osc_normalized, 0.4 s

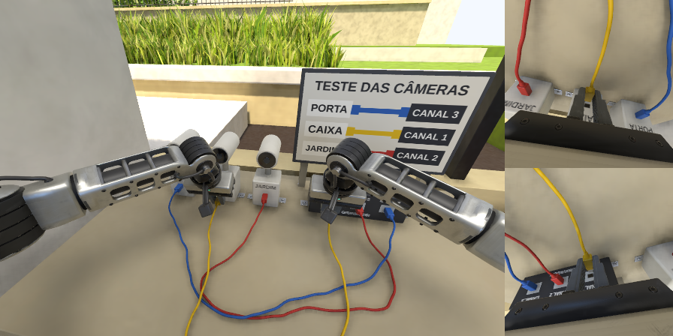R 575 -156 61, 36 -7 -93, 18 98 0, 15. L 606 139 60, 46 -3 -89, 7 100 0, 15. Base. Camera 130 7 442, 86 6 -50, 8 -100 0

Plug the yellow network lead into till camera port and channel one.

[0.032, 0.005, -0.044, 0.002, -0.002, 0.067, 1.00, 0.029, -0.007, -0.041, -0.010, 0.003, -0.069, 1.00, 0.000, 0.000, 0.000]
